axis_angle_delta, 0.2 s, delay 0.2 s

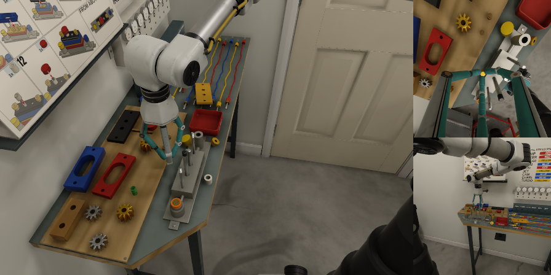R 535 -158 78, 0 1 -100, -100 3 0, 9, tips 0 -9 199, 11 7 199, -9 5 199. Base. Camera 314 303 663, 17 -67 -72, -98 -21 -3

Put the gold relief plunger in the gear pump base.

position: -2.9 -9.8 3.9; rotation: 0.15 0.09 -0.98 5.5; gripper: 0.0; thumb: 0.0 1.1 -0.4; index: -1.5 -0.9 -0.6; middle: 1.5 -1.0 -0.7
base: 0.0 0.0 0.0
